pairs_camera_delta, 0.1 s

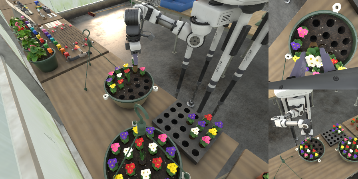R 5 -160 773, 6 68 73, 14 72 -68, 33. Base. Camera 1557, -5 -68 -73

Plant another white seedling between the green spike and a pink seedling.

position x=+1 y=+7 z=+7 grip=-1 | base forward=+0 left=+0 turn_left=+0.0
